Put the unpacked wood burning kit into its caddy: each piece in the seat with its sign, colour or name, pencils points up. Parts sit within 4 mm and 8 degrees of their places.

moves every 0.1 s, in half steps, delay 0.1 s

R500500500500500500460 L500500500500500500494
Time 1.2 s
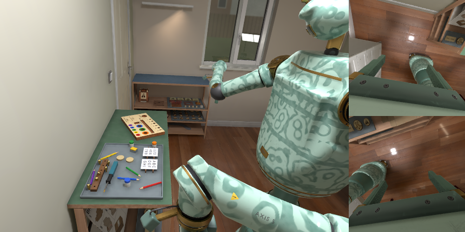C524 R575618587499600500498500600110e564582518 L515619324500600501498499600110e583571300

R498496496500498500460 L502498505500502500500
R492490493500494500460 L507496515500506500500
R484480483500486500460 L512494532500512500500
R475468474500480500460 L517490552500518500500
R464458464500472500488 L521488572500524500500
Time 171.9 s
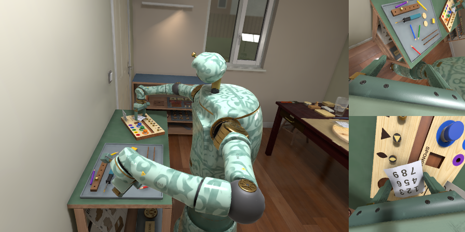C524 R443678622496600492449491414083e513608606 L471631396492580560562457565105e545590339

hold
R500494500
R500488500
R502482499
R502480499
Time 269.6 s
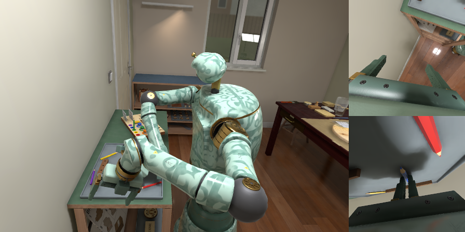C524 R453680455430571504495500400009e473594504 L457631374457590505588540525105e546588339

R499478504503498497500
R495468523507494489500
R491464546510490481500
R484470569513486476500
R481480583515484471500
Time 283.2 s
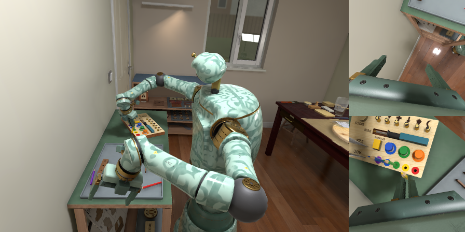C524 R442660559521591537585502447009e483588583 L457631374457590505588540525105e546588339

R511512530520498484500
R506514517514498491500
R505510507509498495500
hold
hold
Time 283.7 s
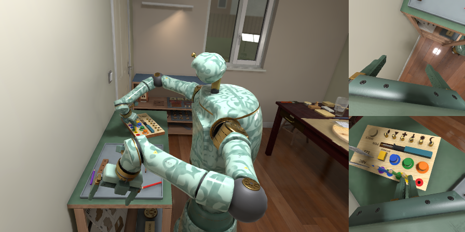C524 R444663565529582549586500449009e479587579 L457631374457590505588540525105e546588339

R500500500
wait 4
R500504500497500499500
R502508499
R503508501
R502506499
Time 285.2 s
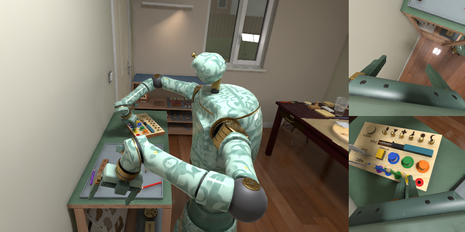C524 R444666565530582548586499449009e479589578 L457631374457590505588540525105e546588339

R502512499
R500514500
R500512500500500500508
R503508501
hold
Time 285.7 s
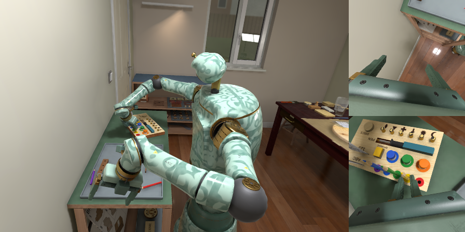C524 R444669565530582549586499449017e478591578 L457631374457590505588540525105e546588339

hold
R500498500
hold
hold
hold
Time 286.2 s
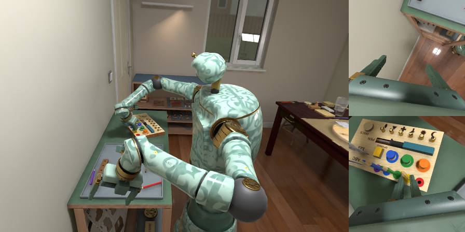C524 R444669565530582548586499449017e478591578 L457631374457590505588540525105e546588339

hold
hold
hold
hold
hold
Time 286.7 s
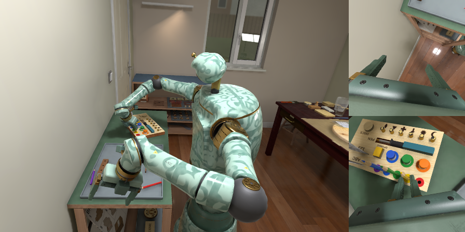C524 R444669565530582548586499449017e478591578 L457631374457590505588540525105e546588339

hold
hold
hold
hold
hold
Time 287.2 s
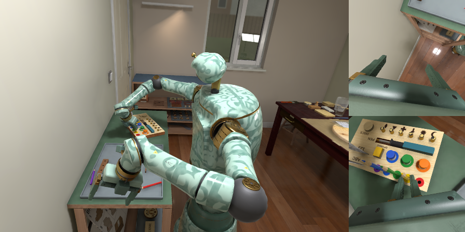C524 R444669565530582548586499449017e478591578 L457631374457590505588540525105e546588339

hold
R498490494
R493480487498500501500
R488470479496500501500
R484466467493500505483
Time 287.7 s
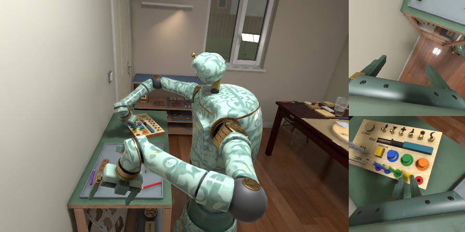C524 R443666563529583548586499449017e478590577 L457631374457590505588540525105e546588339

R479478442484500510500
R474496416476500515500
R472508402470500517500
R470512398469502520500
R470514398467502520500
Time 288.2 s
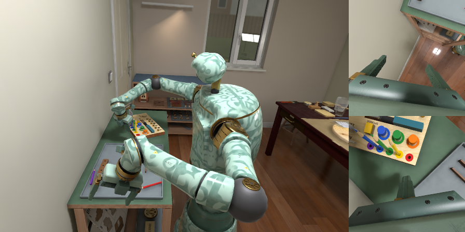C524 R436663543519593530586499449000e476590574 L457631374457590505588540525105e546588339

R472514396467500520500
R472514396467500520500
R472514396467502520500
R472512396467502520500
R472510396467500520500
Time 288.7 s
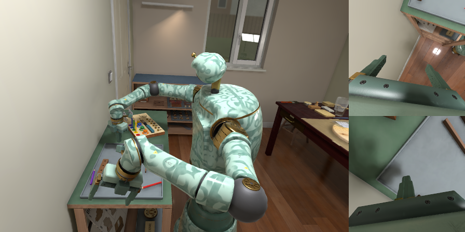C524 R428667514501600501585500448000e473599568 L457631374457590505588540525105e546588339

R470510396467500520500
R470510396467500520500
R470508396467500520500
R472508396467502520500
R472508397467502520500
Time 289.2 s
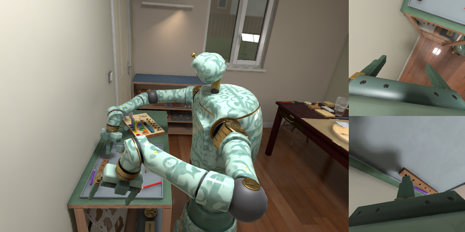C524 R419670486483594472585500448000e471609560 L457631374457590504588540525105e546588339

R470506398466500523500
R471506400468500522500
R474506407471502519500
R478508421474502516500
R483512440477500514500
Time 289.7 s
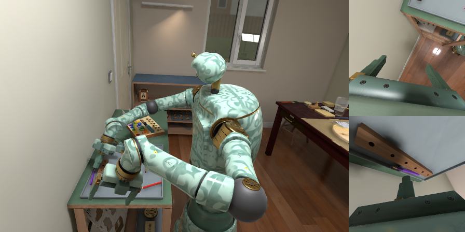C524 R411672459467578447585500447000e472621547 L457631374457590504588540525105e546588339

R491514463484500510500
R496512482492500507500
R498508494
hold
hold
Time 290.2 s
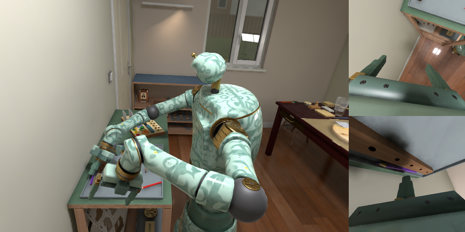C524 R409675452462571440585500447000e474628541 L457631374457590505588540525105e546588339

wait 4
R501504502
R501510502
R503514501
R503514501
R501512502
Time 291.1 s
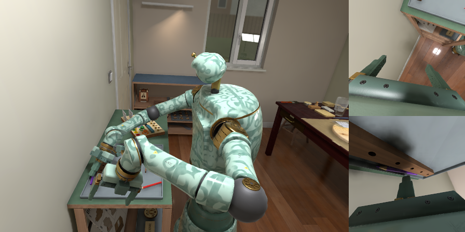C524 R409678452462571440585500447000e475629541 L457631374457590505588540525105e546588339

R501508502
R500502506
R501502515
R500502525
R500502536
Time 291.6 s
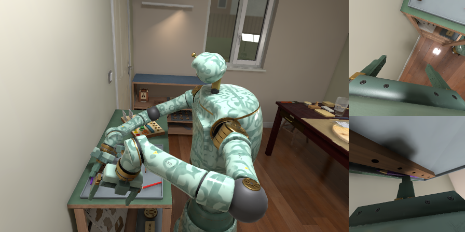C524 R409679454462571440585501447000e475630542 L457631374457590505588540525105e546588339

R500502547
R500502553
R498504556
R497504558
R497504558
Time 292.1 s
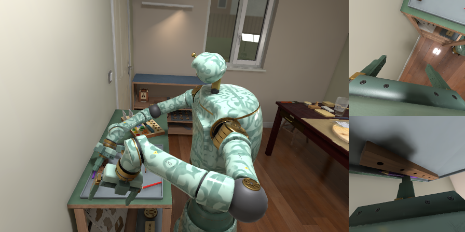C524 R409679466462570440585501447000e477630553 L457631374457590505588540525105e546588339

R497502558
R499502558
R499502558
R497502558499500498500
R497502556
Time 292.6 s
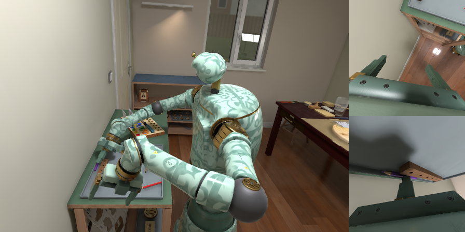C524 R408679482462571440585501447000e480629564 L457631374457590505588540525105e546588339

R497502556
R499502558
R505504556
R514504552
R524504551
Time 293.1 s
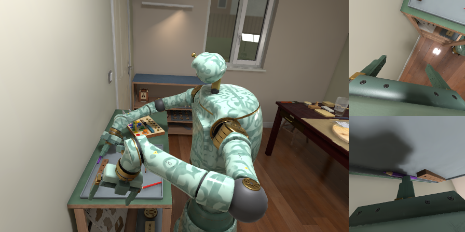C524 R408679497462570440585500447000e485628574 L457631374457590505588540525105e546588339

R529504547
R527500539
R522498532
R518498521
R512498515
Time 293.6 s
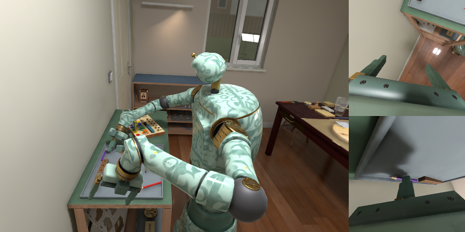C524 R415679509462571440585500447000e492626585 L457631374457590505588540525105e546588339

R506494506
R503490503500496500500
R502490499500488500500
R502492499500480500500
R500494500500474500500
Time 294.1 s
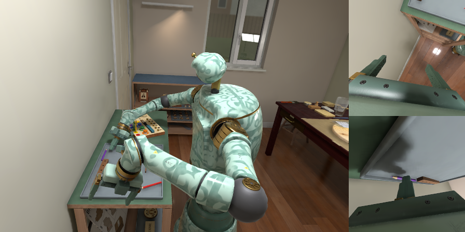C524 R417678511465571439587500450000e493625587 L457631374457590505588540525105e546588339

R501494502500468500500
R501494504500466500500
R501494504502464499500
R499496504502464499500
R499496504500464500500
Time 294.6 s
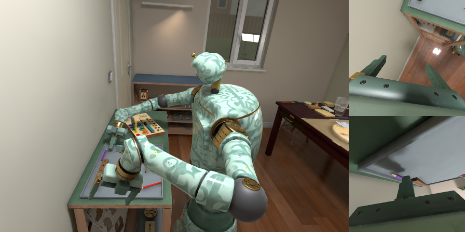C524 R417676511485571431598500478000e488624582 L457631374457590504588540525105e546588339

R502496506501464502500
R502498506501466502500
R499496504500472500500
R499496504500480500519
R501498504500486500500
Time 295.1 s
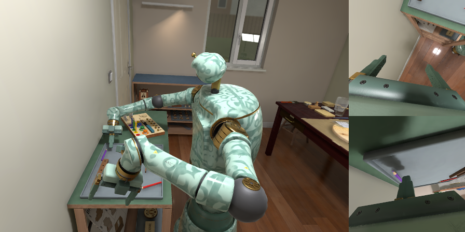C524 R417675513508570429599500511000e479621571 L457631374457590504588540525105e546588339

R501500502502490499500
hold
hold
hold
hold
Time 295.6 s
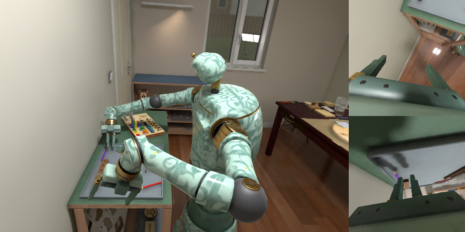C524 R417675513512571430598500517019e478620568 L457631374457590505588540525105e546588339

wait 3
R496496495500504500497
R488492489500508500500
R478490480501512502500
R470492475501516502500
R478500480498512501500
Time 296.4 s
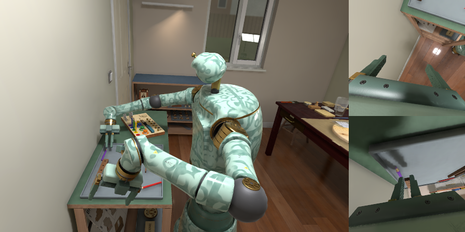C524 R414674511508571430599500512016e477620567 L457631374457590505588540525105e546588339

R490508491500508500500
R497508497
hold
hold
hold
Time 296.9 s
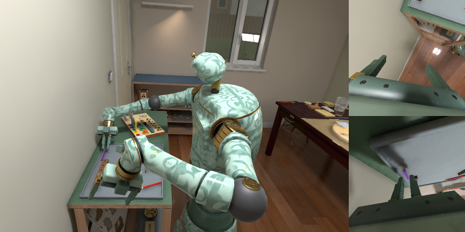C524 R410675508503571430600500505016e477621565 L457631374457590505588540525105e546588339

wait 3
R499504498
R499510496
R499516496498502501500
R499520498
R499516498500500500500
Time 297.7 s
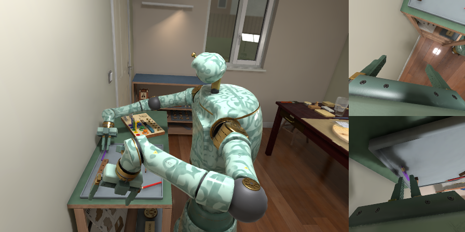C524 R410677507503571429600500505016e476622564 L457632374457590505588540525105e546588339

R500510500
hold
hold
R500500500500500500492
hold
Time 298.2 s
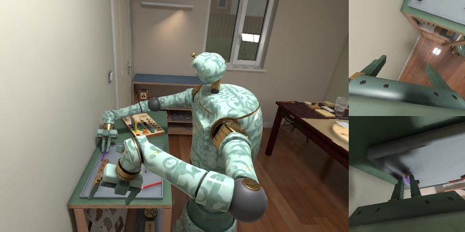C524 R410680507503571429600500505016e476623562 L457631374457590505588540525105e546588339

R502498499
hold
hold
hold
R500490500
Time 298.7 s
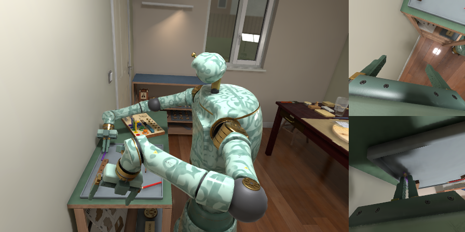C524 R410680507503571429600500505008e476623562 L457631374457590505588540525105e546588339

R501480502
R500472506503498503500
R502470512507494508500
R506470530513488512500
R513472548517482517500
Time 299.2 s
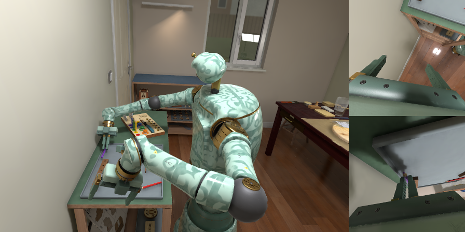C524 R410675508502573431600503507008e477620565 L457631374457590505588540525105e546588339

R515474560520478521500
R514476565521478522500
R508476565521478522500
R503480567523478522500
R500480566523478522500
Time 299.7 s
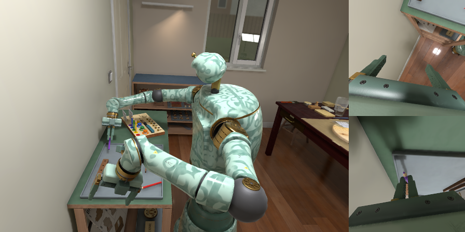C524 R413668524499584446594519527008e481612578 L457631374457590505588540525105e546588339

R504480564523478522500
R506478564523478524500
R506478564521478524500
R505478562521478522500
R504478560523480522500
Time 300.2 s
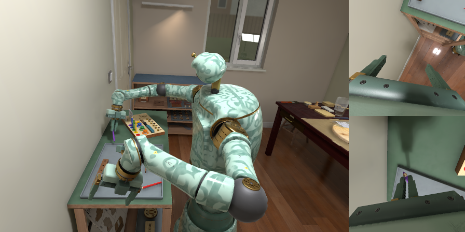C524 R414662544487593466578531554008e489604590 L457631374457590505588540525105e546588339

R504476558523480522500
R506476559523478522500
R510476558523478522500
R512476557521478522500
R513476555521478522500
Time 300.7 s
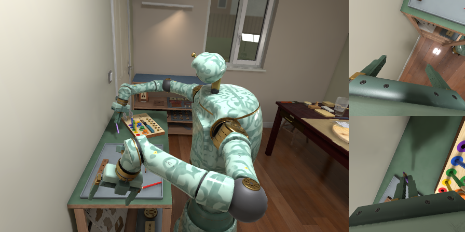C524 R416656559474594480561532573008e496600598 L457631374457590505588540525105e546588339

R517476553523480522500
R523476553523480522500
R528478554521478522500
R531482553521478522500
R534486554521478522500
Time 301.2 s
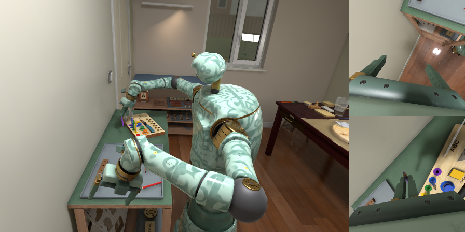C524 R421650574456590492537526589008e511597607 L457631374457590505588540525105e546588339

R536494553523478522500
R535504551523480522500
R529520545521480522500
R523532534519480523500
R516536520517484517500
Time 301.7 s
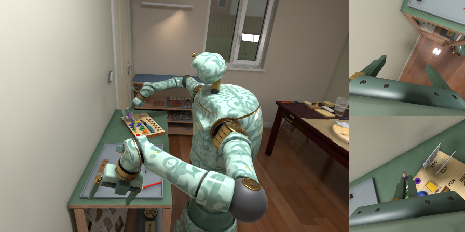C524 R430651589437578500511509599008e533595614 L457631374457590505588540525105e546588339

R507532508514486514500
R501524504510490509500
R502514499505494507500
R500506500
hold
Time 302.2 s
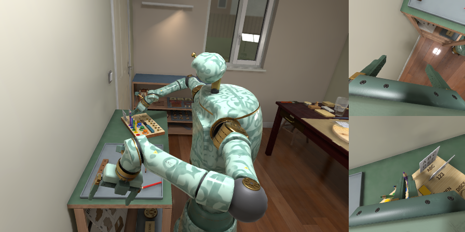C524 R432658591429571500501500600008e535596614 L457631374457590505588540525105e546588339

R502500499
hold
hold
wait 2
R499500503502500499500
R497502503504500499500
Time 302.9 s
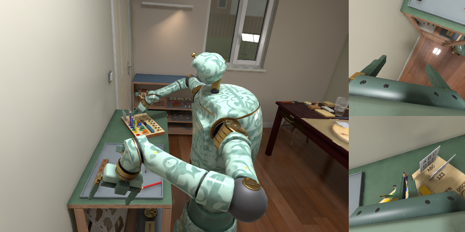C524 R432658591429570500501500600008e535596614 L457631374457590505588540525105e546588339

R499504503
R499502503502500499500
R501502502
R500504500
R500508500
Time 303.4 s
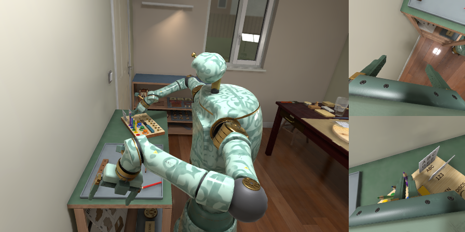C524 R431659591430571502501498600008e534596614 L457631374457590505588540525105e546588339

R501508502
hold
R502500499
hold
hold
R500504500
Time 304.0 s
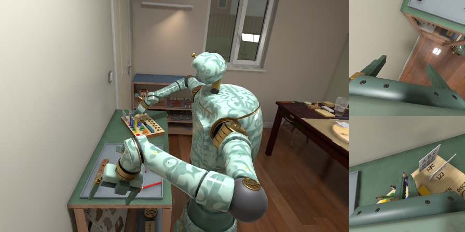C524 R431660591430571502501498600008e533596614 L457631374457590505588540525105e546588339

R500510500
R502514499
R502514499500500500509
hold
R500502500
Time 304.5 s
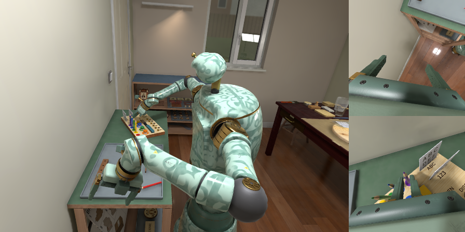C524 R431664591430571502501498600017e532597614 L457631374457590505588540525105e546588339

hold
hold
hold
hold
hold
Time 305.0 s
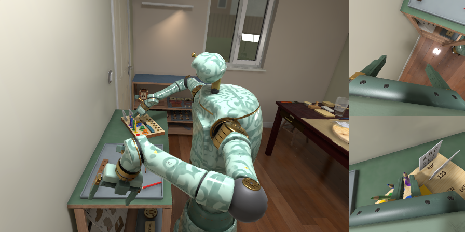C524 R431664591430571502501498600017e532597614 L457631374457590505588540525105e546588339

hold
hold
hold
hold
hold
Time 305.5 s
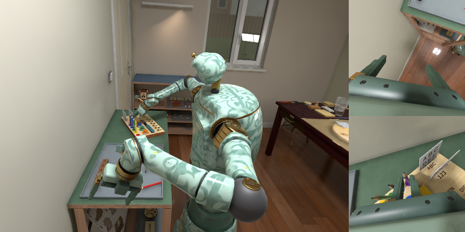C524 R431664591430571502501498600017e532597614 L457631374457590505588540525105e546588339

hold
R509490501
R517480500
R525466500498506501500
R528452501497516499503
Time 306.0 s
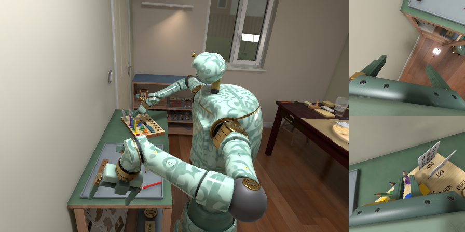C524 R434661592430571502502498600017e534596614 L457631374457590505588540525105e546588339

R525436504496526499500
R516424503494532500500
R512424487493536498500
R511436466493538498500
R507464442493538498500
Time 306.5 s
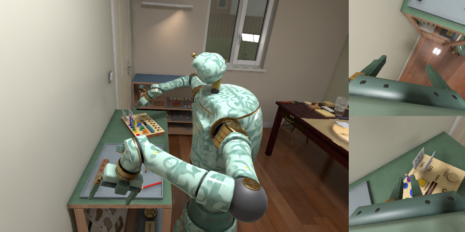C524 R439642590433572518529504596020e539593614 L457631374457590504588540525105e546588339

R504490428493536498500
R503502444496526499500
R501504468497514499500e457502492
R502506476497508499500e468490492
R502504480500506500500e472482493
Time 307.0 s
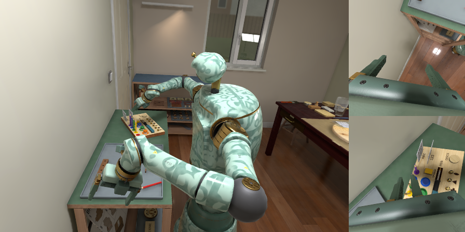C524 R440640576440574530551507586020e524596612 L457631374457590504588540525105e546588339

R502502487502508499500e474470492
R502500487500510500500
R505502485498510501500e473464488
R505504483497508499500e474474488
R502504480497508499500e471480483
